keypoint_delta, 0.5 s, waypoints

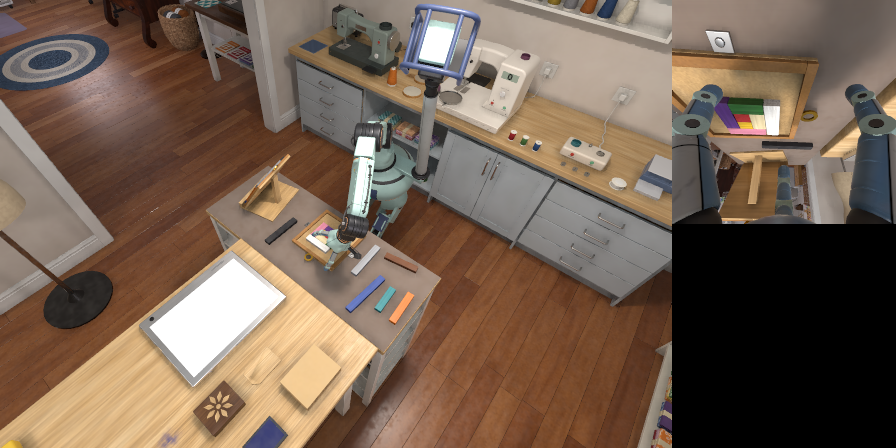R -24 1187 812, -35 90 26, -88 -22 -43, 142, tips 0 -81 147, 71 40 147, -71 41 146. Base. Camera 2126, 0 79 62, 100 0 0

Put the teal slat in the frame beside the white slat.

R500500500t500500500i500500500m500500500 B500569500
